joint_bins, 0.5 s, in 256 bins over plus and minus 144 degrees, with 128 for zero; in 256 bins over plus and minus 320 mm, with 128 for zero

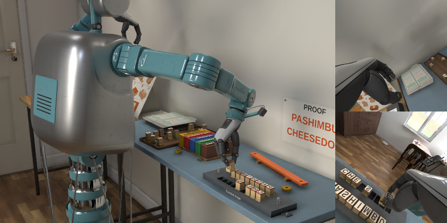R joints 79 91 -94 110 90 -99 -149, 250 -514 92, 4 -17 -98, -99 16 -6, 5, tips 16 32 124, 17 59 126, 7 45 63. L joints 108 58 -49 127 87 -112 63, 412 250 429, 0 0 -100, -100 0 0, 39, tips 15 -19 124, 24 -74 125, 6 -74 125. Torso joints 256. Base. Camera -729 -1403 589, 61 75 -24, 77 -64 -3

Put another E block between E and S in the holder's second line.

125 131 128 118 126 131 116 0 128 128 128 128 128 128 128 128 128 128 128 128 128 128 128 128 105 128 128 128 128 128 128 128 128 128 128 128 128 128
